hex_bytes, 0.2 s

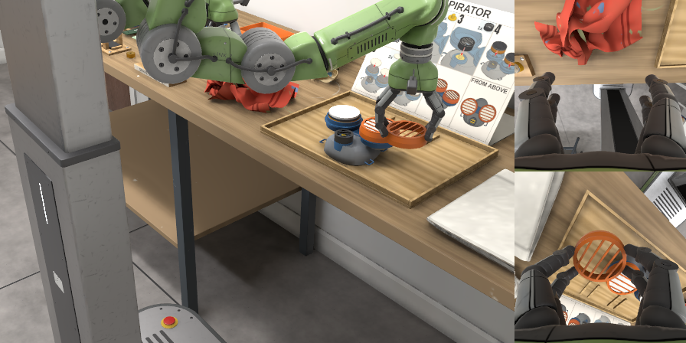R 302 594 1179, 1 100 0, -98 1 21, 69, tips 18 -43 147, 18 42 146, -18 41 146, -18 -43 146. L -89 569 1525, 0 100 0, 61 0 -79, 126, tips 18 74 147, 18 -74 147, -18 -74 147, -18 74 147. Base. Camera 716, 0 51 86, 100 0 0

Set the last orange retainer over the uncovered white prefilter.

70F9147B87EC80AB14917800800800800800800800800800800800800800800800800800800000800800800800800800800800800800800800800800800
